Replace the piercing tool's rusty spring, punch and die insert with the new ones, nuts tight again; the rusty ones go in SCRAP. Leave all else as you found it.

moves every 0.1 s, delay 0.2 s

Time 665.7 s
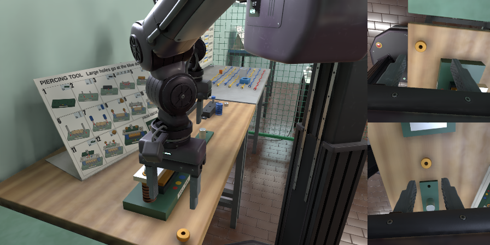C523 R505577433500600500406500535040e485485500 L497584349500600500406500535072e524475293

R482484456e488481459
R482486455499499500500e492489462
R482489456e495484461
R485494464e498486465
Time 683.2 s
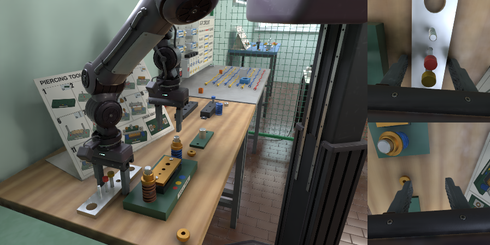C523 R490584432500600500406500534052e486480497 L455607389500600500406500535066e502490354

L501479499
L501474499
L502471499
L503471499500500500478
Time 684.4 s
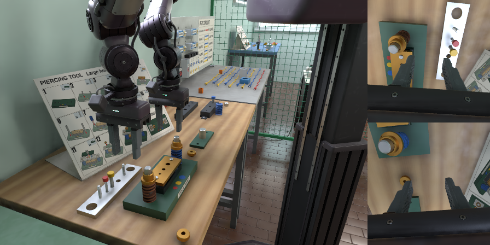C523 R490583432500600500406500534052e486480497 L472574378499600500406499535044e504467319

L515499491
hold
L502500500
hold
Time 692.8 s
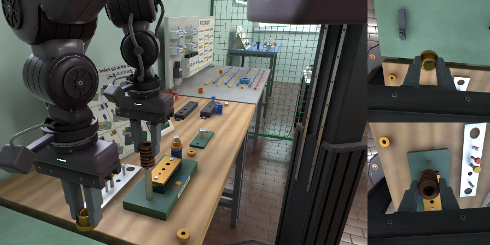C523 R481569373500600500406500535031e478475442 L464574327500600500406500535023e519462297

R513488551e493487544
R513492553e496492548
R512494553e500495549
R511495553e504494548
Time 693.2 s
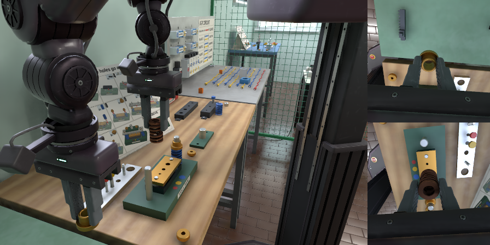C523 R486561392500600500406500535031e474465462 L464574327500600500406500535023e519463297

R510496553
R509497553
R509498554
R508499554500501500500
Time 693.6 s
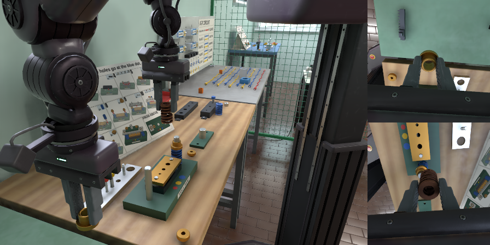C523 R490560412500600500406500535031e476463479 L464574327500600500406500535023e519462297

R506499555e531495554
R505500555e537493553
R505500553e545500552
R504500553
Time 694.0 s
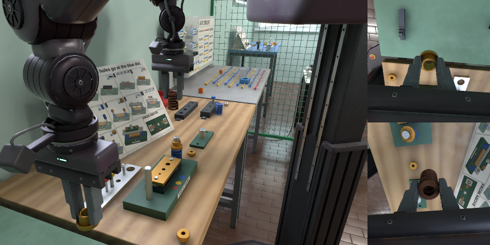C523 R493559437500600500407500535031e487461504 L464574327500600500406500535023e519462297

R503501554
R501502554
R501502554
R500502554
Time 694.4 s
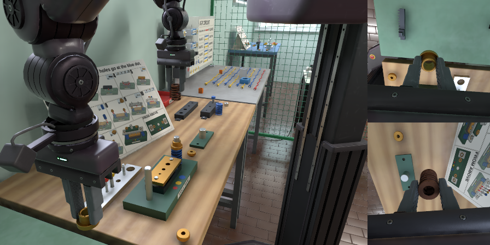C523 R494560460500600499406500535031e511462526 L464574327500600500406500535023e519462297

R499503553
R497504552
R496504553e536502503
R495504553e529504501
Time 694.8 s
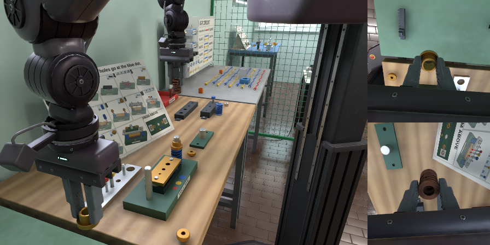C523 R493561487500600499407500536031e543462537 L464574327500600500406500535023e519462298

R495504551e519501500
R494505551501501500500e511500500
R493506551e505501500
R491507551
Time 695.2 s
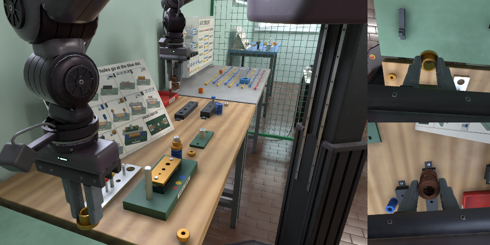C523 R491564508500600499407500535031e552463537 L464574327500600500406500535023e519463298

R491508551
R490508550
R490509550
R489511549
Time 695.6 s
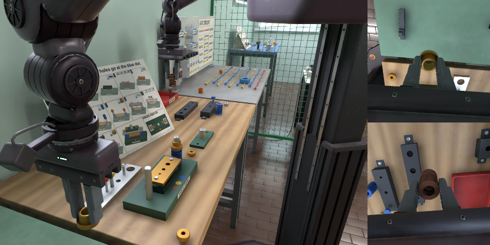C523 R487567531501600500407501536031e552463537 L464574327500600500406500535023e519462298

R488513548
R487515548
R487520546501501501500
R488524541
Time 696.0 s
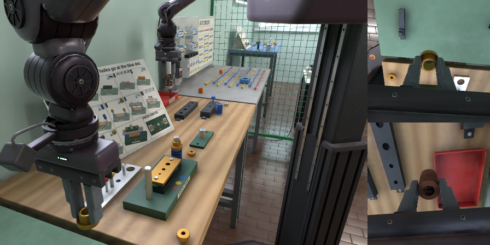C523 R482573554501600499407501536031e541462537 L464574327500600500406500535023e519462298

R491526530
R495524518
R499514508
hold
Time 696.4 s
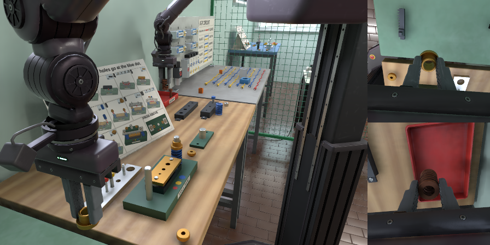C523 R475585573500600500407500537031e519469530 L464574327500600500406500535023e519462297

R502498499
hold
R501500499
R501509498
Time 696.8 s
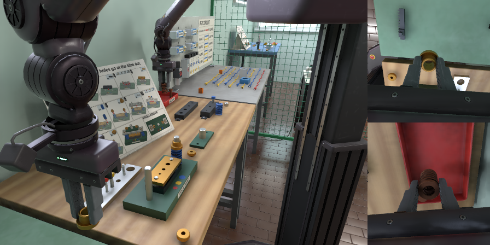C523 R475588574500600500407500537031e518470530 L464574327500600500406500535023e519462297

R501518498
R501520498
R501517498500500500500
R502512498
